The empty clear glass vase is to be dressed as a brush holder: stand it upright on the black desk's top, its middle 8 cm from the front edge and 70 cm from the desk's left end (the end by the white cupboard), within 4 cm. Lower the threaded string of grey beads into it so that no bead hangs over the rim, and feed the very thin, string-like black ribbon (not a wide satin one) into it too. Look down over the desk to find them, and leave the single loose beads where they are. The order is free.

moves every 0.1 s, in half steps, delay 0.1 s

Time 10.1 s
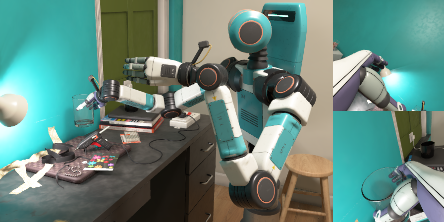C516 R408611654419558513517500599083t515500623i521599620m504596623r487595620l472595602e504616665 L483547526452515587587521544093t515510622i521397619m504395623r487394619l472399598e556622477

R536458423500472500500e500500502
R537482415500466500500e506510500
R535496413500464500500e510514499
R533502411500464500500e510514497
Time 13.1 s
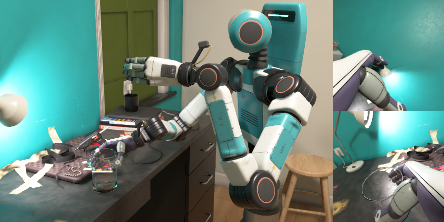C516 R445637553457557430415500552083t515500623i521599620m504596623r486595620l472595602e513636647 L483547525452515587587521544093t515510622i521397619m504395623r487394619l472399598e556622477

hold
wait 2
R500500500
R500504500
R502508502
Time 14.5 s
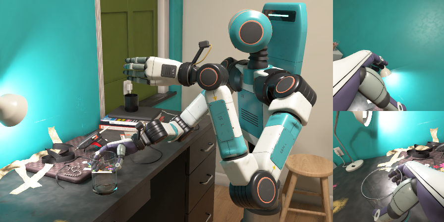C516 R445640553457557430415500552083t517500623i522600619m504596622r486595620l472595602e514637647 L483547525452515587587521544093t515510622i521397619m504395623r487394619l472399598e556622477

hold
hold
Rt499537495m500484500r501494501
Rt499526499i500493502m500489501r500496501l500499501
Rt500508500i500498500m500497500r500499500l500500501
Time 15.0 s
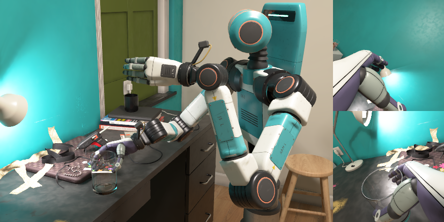C516 R444640553457557430415500552083t516500623i522600619m504596622r487595620l472595602e514637647 L483547526452515587587521544093t515510622i521397619m504395623r487394619l472399598e556622477

Rt501500500i500501500m500501500r500501500
Rt501499500l500501499
Ri500501499m500501500r500501500l500501499
R502500498t501500500m500501500r500501500
Rt500498500i500503498m500503500r500504500l501502499
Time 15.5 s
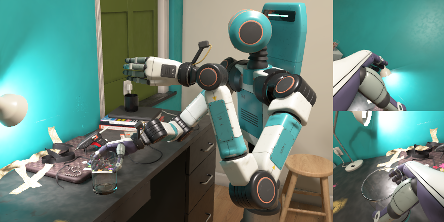C516 R444640553457557430415500552088t516498622i522602619m504598622r487597620l472595602e514637647 L483547526452515587587521544093t515510622i521397619m504395623r487394619l472399598e556622477

Rt500492500i500510495m500509500r500507500l500508495
Rt499488498i500516491m500511498r501511498l500514491
Rt499489496i500514491m500510497r501510497l498516488
Ri500508495m500505497l499512491
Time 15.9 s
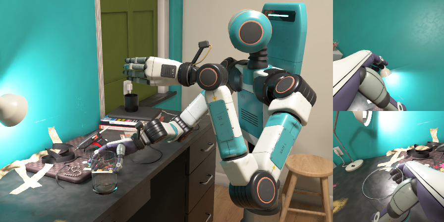C516 R445640553457557430415500552093t516491622i522611614m504606622r487604619l472603598e514637647 L483547525452515587587521544093t515510622i521397619m504395623r487394619l472399598e556622477

Ri500502499l499506495
R502496504t500496498i500504498m500504497r500505497l499505495
R509486517t499493497i500507495m500507495r500508495l499506494
R519472533t500489496i500510492m500510493r500507495l498507492
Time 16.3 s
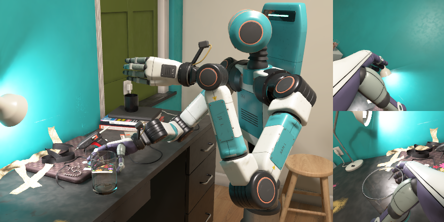C516 R445640553457557430415500552093t515484619i522619609m504612619r488611616l471615588e514637647 L483547525452515587587521544093t515510622i521397619m504395623r487394619l472399598e556622477

R528454546t497491497i500506494r500506496
R532442552t500495497i500502497r500505496l499502497e498478548
R528430544t501498498i500499501l500500501e487472539
R519426533i500498502e482472522
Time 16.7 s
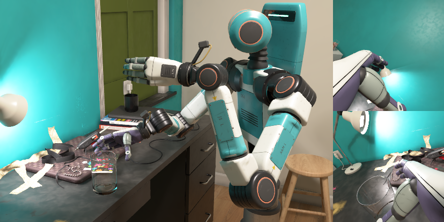C516 R450631562457557430415500552093t513474615i522627602m504621612r487620611l469621581e515634656 L483547525452515587587521544093t515510622i521397619m504395623r487394619l472399598e556622477

R514436521i500497503l501498502
R509454515i500497503l501498503
R505476508i500497502l501498503
Ri500497502l501498503
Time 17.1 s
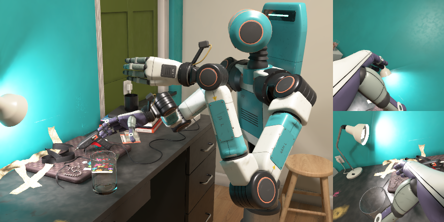C516 R454617568457557430415500552093t515472613i522625604m504621612r487622609l470619583e512629659 L483547525452515587587521544093t515510622i521397619m504395623r487394619l472399598e556622477

Ri500497502l501498503
Ri500497502
Ri500498502
hold
hold
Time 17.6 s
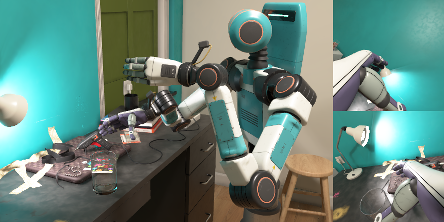C516 R454616568457557430415500552093t516473613i521620608m504621612r487622609l471616586e511629659 L483547526452515587587521544093t515510622i521397619m504395623r487394619l472399598e556622477

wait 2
Rt500502502i499497503m500492503r500498501
Rt500505505i497492507m500468507r499480508l500494506
Rt501511507i495487509m501436496r500439503l503462517
Rt498515506i495486507m502430479r502423483l507433507
Rt500512504i497490504m502447471r504432464l509427482
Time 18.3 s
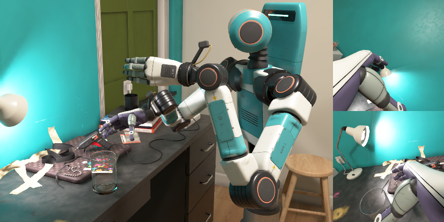C516 R454616568457557430415500552093t516478618i519613614m504591619r487600617l471607594e512629659 L483547526452515587587521544093t515510622i521397619m504395623r487394619l472399598e556622477

Rt500507502m502474477r503466469l508450468
Rt500503501m501491489r502487480
Rt501500500m500496494l502494489
Rt500500499m500498497r501497494l502499496
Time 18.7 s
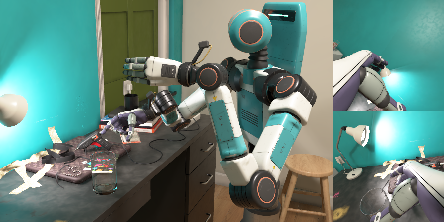C516 R454616568457557430415500552066t515490622i516604618m506538590r490534584l480534575e512629659 L483547525452515587587521544093t515510622i521397619m504395623r487394619l472399598e556622477

hold
R500500500t499500500l501500499
Rr500500499
hold
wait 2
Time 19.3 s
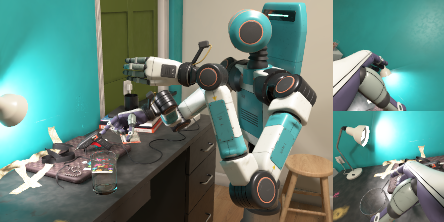C516 R453617568457557430415500552065t515490622i516604618m506536587r491532578l482532570e512629659 L483547526452515587587521544093t515510622i521397619m504395623r487394619l472399598e556622477

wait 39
R490498501508502495500t500502500i499490502
R478498500515504489500t500506500i499481495
R466496501521504484500t500509500i500479490
R458496501526506480500t500511500i501483486
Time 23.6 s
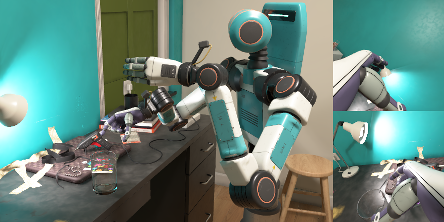C516 R450617568460565435416501554055t515494622i515590618m506536587r491532578l482532570e509628656 L483547525452515587587521544093t515510622i521397619m504395623r487394619l472399598e556622477

R454496502528508478500t500510499i502488490
R456496502528508478500t500510493i502490495e450458454
R456496502528506480500t500511487i501491498
R454496502528506480500t501511486i501491499
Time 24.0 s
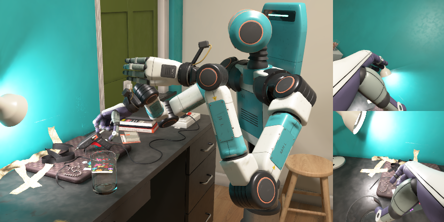C516 R441617569469582453419503559033t515507619i517574606m506536587r491532578l482532570e498620646 L483547525452515587587521544093t515510622i521397619m504395623r487394619l472399598e556622477

R454498502528508478500t501511489i501493499
R454500502528508478500t501510493
R454500502528508480500t501510496i501495500
R456502500528508480500t501510498i500496500
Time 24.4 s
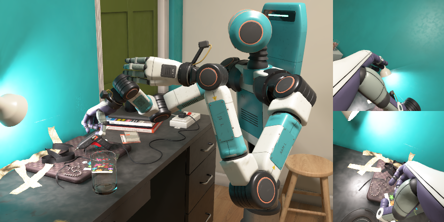C516 R431617570482595473423503564016t516520605i518566605m506536587r491532578l482532570e490611635 L483547525452515587587521544093t515510622i521397619m504395623r487394619l472399598e556622477

R458508497528506478500t501511499e472442452
R460514497528506478500t500501499i500497498m500500499l501500500e476436452
R460520499528508480500t501505497i502491495m500499497r500499496l501499497e485448443
R464528497529508482500t500498500i500500499m500501500r500500499l501500500
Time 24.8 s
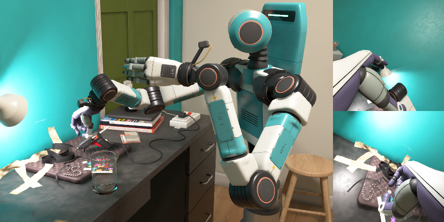C516 R422620571498600495427502568005t517529604i518562604m506536587r491532578l482532570e484599624 L483547526452515586587521544093t515510622i521397619m504395623r487394619l472399598e556622477

R469542494527506482500t500502500i499502501m500500501
R479554494523506482500t500502501i499504502r500500501l500501502
R491562493517504487500t501505498i501496498m500499498r500499498l500500499
R501568492513504491500t500500501i500501501m500500499r500499500l500500501
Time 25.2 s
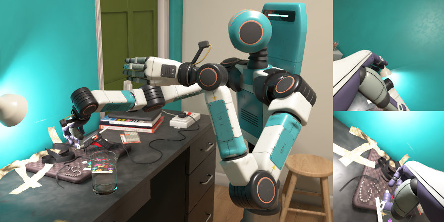C516 R417630570513598514430499572003t517531604i518562604m506536587r491531578l482532570e484592608 L483547525452515587587521544093t515510622i521397619m504395623r487394619l472399598e556622477

R505570492511504493500t500501500i500500501m500501500
R507568489510502495500t499500501i499503502m500501501r500500501
R507560489508500495500m500500501
R507552491506500496500
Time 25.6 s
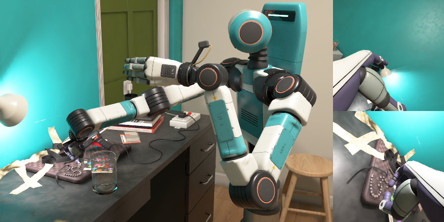C516 R418645568519596522432497573001t517533604i519561604m506537586r491531578l482532570e488593595 L483547525452515587587521544093t515510622i521397619m504395623r487394619l472399598e556622477

R504528496i500501500
hold
hold
hold
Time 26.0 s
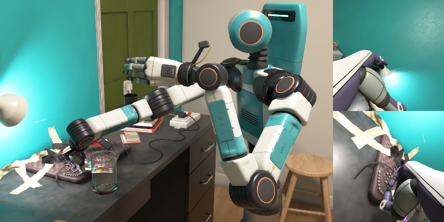C516 R418650568521595523432497573001t517533604i518562604m506536587r491531578l482532570e491593588 L483547526452515587587521544093t515510622i521397619m504395623r487394619l472399598e556622477

R504510506500502500500e495504514
R509520513e490514529
R507522513e494516523
R504520504500500500500e502510504
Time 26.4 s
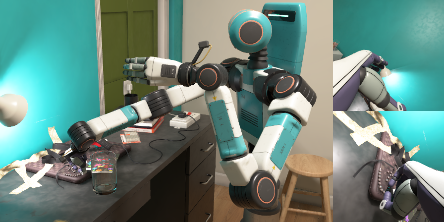C516 R419653569521595523432497574001t517533604i518562604m506536587r491531578l482532570e490594591 L483547526452515587587521544093t515510622i521397619m504395623r487394619l472399598e556622477

R502520500e505504492
R502520500e505502490
Re503500494
hold
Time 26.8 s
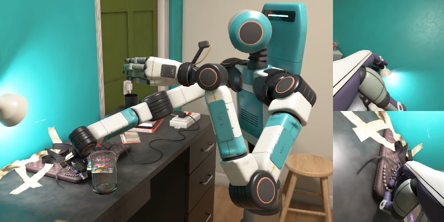C516 R420657570521595524432496574001t517533604i519562604m506536587r491531578l482532570e491596591 L483547526452515587587521544093t515510622i521397619m504395623r487394619l472399598e556622477

hold
R500502500t501501501i500499501
Rt500505500i500496500
hold
Rt500504500i500496499
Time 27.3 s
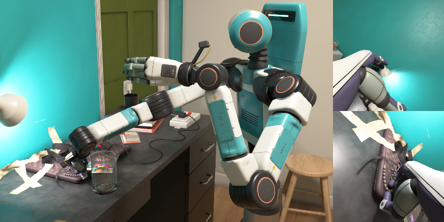C516 R420657570521595524432496574000t517534604i518561604m506536587r491531578l482532570e491595590 L483547525452515587587521544093t515510622i521397619m504395623r487394619l472399598e556622477

Ri501496499
Ri501496499
Rt501501500i501496499
R502502500i500500501
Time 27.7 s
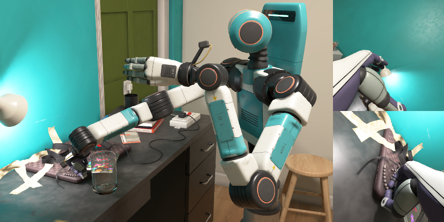C516 R420657570521595524432496574000t517539604i519557603m506536587r491531578l482532570e491595590 L483547525452515587587521544093t515510622i521397619m504395623r487394619l472399598e556622477

Rt501500499i500499499m500500499r500500498l501500499
Rt501502498i500498498m500498496r500499496l502499497
Rl502499496
Rt500503499i500497499m500498496r500499496l502499496
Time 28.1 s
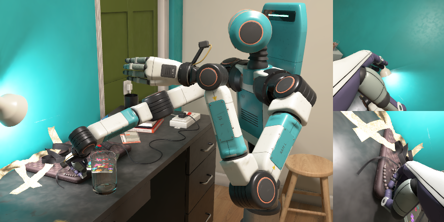C516 R420657570521595524432496574000t518539603i520556602m506536586r491531577l482532569e491596590 L483547525452515587587521544093t515510622i521397619m504395623r487394619l472399598e556622477

Rm500498496r500499496l502499496
Rm500498496r500499496l501499496
Rm500499496r500499496l501500497
Rm500499496r500499496
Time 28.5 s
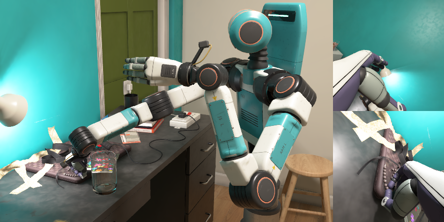C516 R420657570521595524432496574000t517539603i519555602m506533580r492529573l484530564e491596590 L483547525452515587587521544093t515510622i521397619m504395623r487394619l472399598e556622477

Rm500499496r500499496l501501498
hold
Rm500500497r500500496l500501498
hold
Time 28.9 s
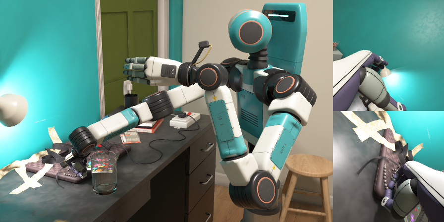C516 R420657570521595524432496574000t517539603i519555603m507532576r492528570l484531561e491596590 L483547525452515587587521544093t515510622i521397619m504395623r487394619l472399598e556622477

hold
Rm500500498r500500497
hold
hold
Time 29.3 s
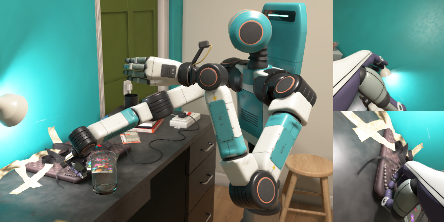C516 R420657570521595524432496574000t517539603i519555603m507532574r492529567l483531559e491596590 L483547525452515587587521544093t515510622i521397619m504395623r487394619l472399598e556622477

hold
hold
hold
hold
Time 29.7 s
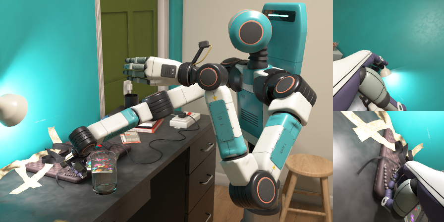C516 R420657570521595524432496574000t517539603i519555603m507532573r492529567l483531559e491596590 L483547525452515587587521544093t515510622i521397619m504395623r487394619l472399598e556622477

hold
hold
hold
hold
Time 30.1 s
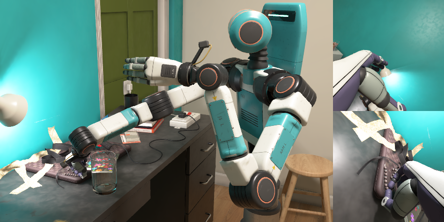C516 R420657570521595524432496574000t517539603i519555603m507532573r492529567l483531559e491596590 L483547525452515587587521544093t515510622i521397619m504395623r487394619l472399598e556622477

hold
hold
hold
hold
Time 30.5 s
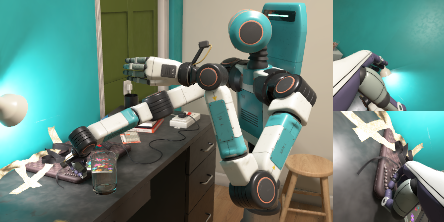C516 R420657570521595524432496574000t517539603i519555603m507532573r492529567l483531559e491596590 L483547525452515587587521544093t515510622i521397619m504395623r487394619l472399598e556622477

hold
hold
hold
hold
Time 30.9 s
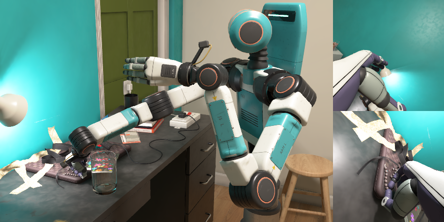C516 R420657570521595524432496574000t517539603i519555603m507532573r492529567l483531559e491596590 L483547525452515587587521544093t515510622i521397619m504395623r487394619l472399598e556622477

hold
hold
hold
hold
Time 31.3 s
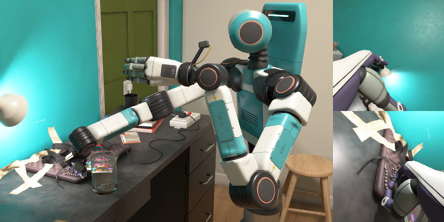C516 R420657570521595524432496574000t517539603i519555603m507532573r492529567l483531559e491596590 L483547525452515587587521544093t515510622i521397619m504395623r487394619l472399598e556622477

hold
hold
hold
hold
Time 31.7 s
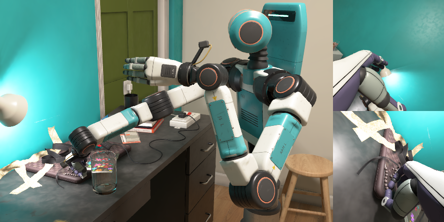C516 R420657570521595524432496574000t517539603i519555603m507532573r492529567l483531559e491596590 L483547525452515587587521544093t515510622i521397619m504395623r487394619l472399598e556622477

hold
hold
hold
hold
